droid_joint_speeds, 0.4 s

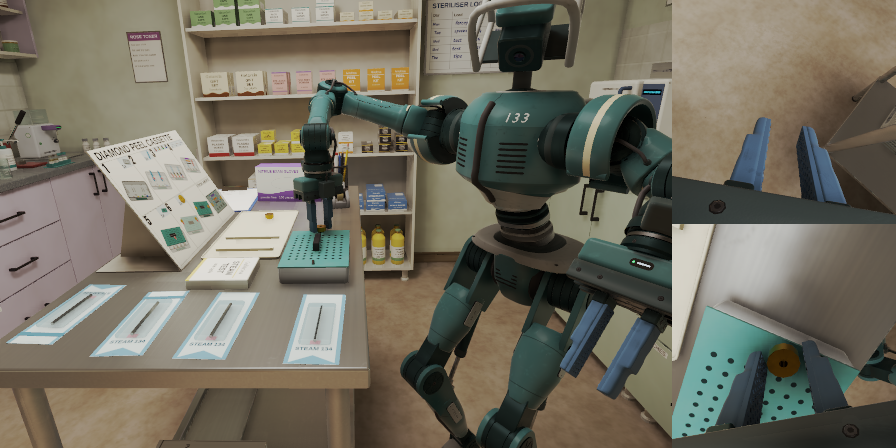R joints 117 49 -122 111 -76 74 142, 428 -223 57, 0 1 -100, -100 -6 0, 32. L joints 23 62 0 107 -120 81 12, 516 436 110, 64 -3 -77, -6 -100 -1, 24. Torso joints 376. Base. Camera 875 575 367, -50 -81 -32, -85 53 -3

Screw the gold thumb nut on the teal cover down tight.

[-0.11, 0.04, 0.15, 0.00, -0.07, 0.09, -2.05, 0.71, 0.00, 0.00, 0.00, 0.00, 0.00, 0.00, 0.00, 0.78, -0.001, 0.000, 0.000, 0.000]
